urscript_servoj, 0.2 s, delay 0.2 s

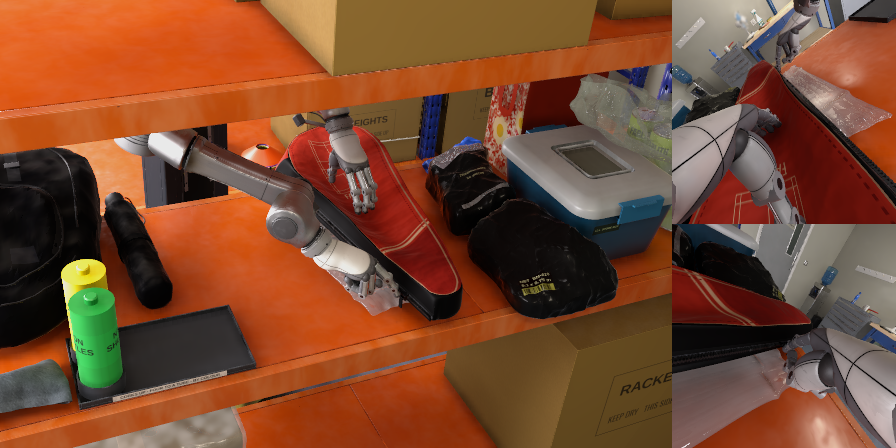R joints 75 57 -86 77 96 -24 11, 819 -269 23, 7 23 -97, 90 40 17, 0, tips 27 85 102, 31 119 131, 6 43 71, -11 40 63. L joints 89 35 -96 122 41 -73 103, 565 -56 50, 1 0 -100, -96 27 -1, 104, tips 8 21 127, 25 -124 128, 6 -124 129, -11 -124 124. Torso joints 686. Base. Camera 1664 -1295 1064, -56 62 -55, 72 69 5
servoj([1.3055, 0.9919, -1.5021, 1.3384, 1.6826, -0.4166, 0.1954]) # right
rq_move(255) # right
set_thumb([0.027, 0.085, 0.102]) # right
set_index([0.031, 0.119, 0.131]) # right
set_middle([0.006, 0.043, 0.071]) # right
set_ring([-0.011, 0.040, 0.063]) # right
servoj([1.5479, 0.6169, -1.6707, 2.1336, 0.7230, -1.2801, 1.8007]) # left
rq_move(0) # left
set_thumb([0.008, 0.021, 0.127]) # left
set_index([0.025, -0.124, 0.128]) # left
set_middle([0.006, -0.124, 0.129]) # left
set_ring([-0.011, -0.124, 0.124]) # left
set_torso([0.686])
set_base([0.000, 0.000, 0.0000])

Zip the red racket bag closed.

servoj([1.2947, 0.9086, -1.4571, 1.1775, 1.7170, -0.4326, 0.1636]) # right
set_thumb([0.027, 0.086, 0.103]) # right
set_index([0.030, 0.121, 0.130]) # right
set_middle([0.006, 0.043, 0.070]) # right
set_ring([-0.010, 0.040, 0.063]) # right
servoj([1.5422, 0.6174, -1.6756, 2.1302, 0.7230, -1.2713, 1.7931]) # left
set_thumb([0.008, 0.023, 0.127]) # left
set_index([0.025, -0.120, 0.130]) # left
set_ring([-0.011, -0.125, 0.125]) # left
set_base([0.000, 0.000, 0.0003])
